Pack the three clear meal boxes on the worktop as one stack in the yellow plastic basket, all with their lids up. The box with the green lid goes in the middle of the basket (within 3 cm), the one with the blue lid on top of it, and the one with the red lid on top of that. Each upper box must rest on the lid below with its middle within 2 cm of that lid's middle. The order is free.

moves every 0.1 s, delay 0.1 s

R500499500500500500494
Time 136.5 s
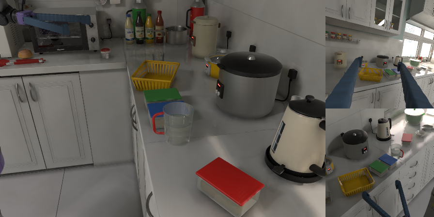C529 R399571585597506477477500403190e304469558

R504499496502501502500
R512499491505502505500
R523499484510505509500
R533500477514507514500
R539500473517508517500
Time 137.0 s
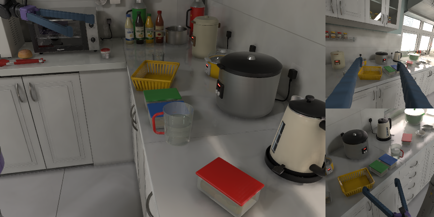C529 R409571579594522473470510405184e314456550

R539499472518508517500
R537500474517508517500
R525499482511505512500
R509498493505502505500
R498499501
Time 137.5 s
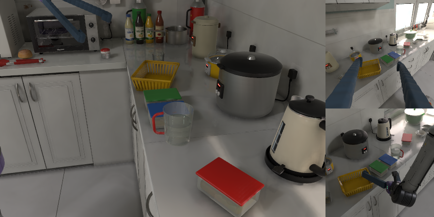C529 R424572568583549472456524413184e331434531

hold
hold
hold
hold
hold
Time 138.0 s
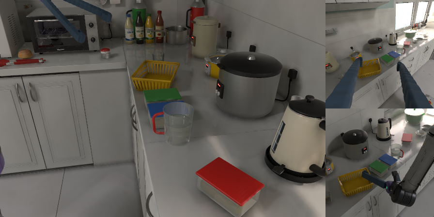C529 R424572568583549472456524413184e331434531

R499498500
R498497500
hold
hold
hold
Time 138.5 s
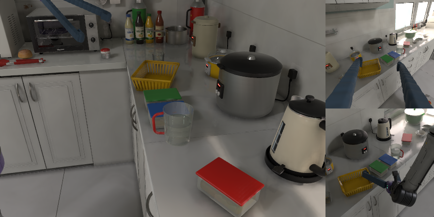C529 R424571568583549472457524413184e331434531

R513501501
R528504502
R542506498
R548505493501500501500
R545504488508503507500
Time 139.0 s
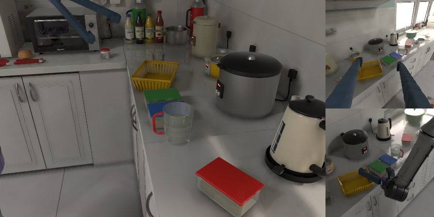C529 R440574567582550471455523414184e341436532

R540502485515506514500
R534500483517507516500
R529499483517506516500
R526499484517506515500
R526498480516506514500
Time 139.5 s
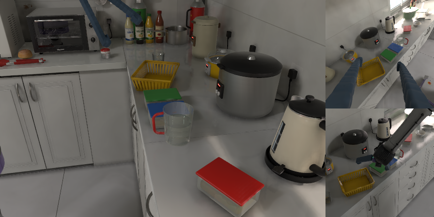C529 R459576558560577479436531429184e359422508

R526498480515506513500
R525498481514506513500
R524497478514506512500
R523497476513506512500
R523497476513506511500
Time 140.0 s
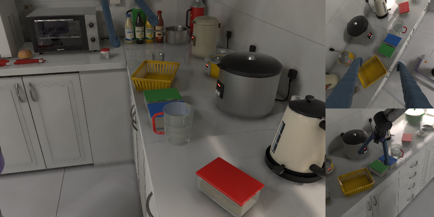C529 R472576546537593496421529446184e372415486

R523497476513506511500
R522497475512505511500
R522497474512505511500
R521498474512506512500
R520498475513507513500
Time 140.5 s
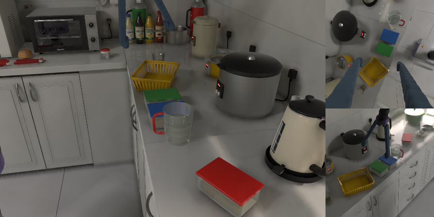C529 R485575533516597516410521462184e386416471

R520497476514507513500
R520497475514506513500
R522497473515507513500
R521497475515507513500
R516497480512505510500
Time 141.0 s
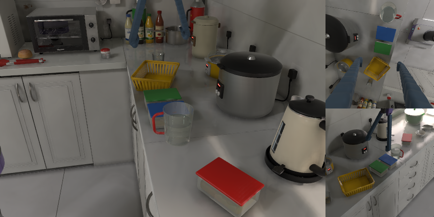C529 R496574520495591541402504478184e408426455

R510497487508503506500
R502498494503502503500
hold
R499499500
hold
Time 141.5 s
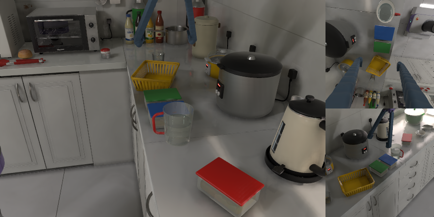C529 R499574516490588547402499482184e414430451

hold
R499502500e500504500
R499508500e500510500
R499514500e500516499
R499518500e500520499
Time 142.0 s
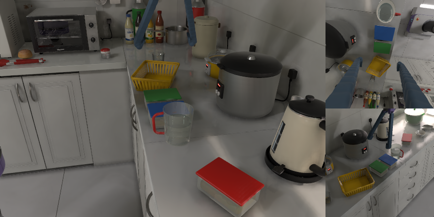C529 R499578516491588547402499482184e414434451

R499522499e501522499
R499525499e502523499
R499523500e501522500
R498519500e500521500
R498517500e499520499
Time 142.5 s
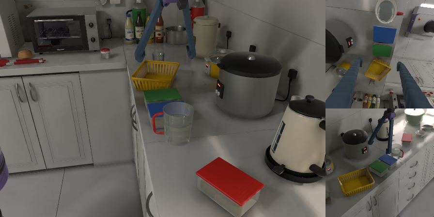C529 R499591516490588547402499482184e415446451

R499519500e500521499
R499520500e501521500
R499520500e501521499
R499518499e500520499
R499518500e500520499
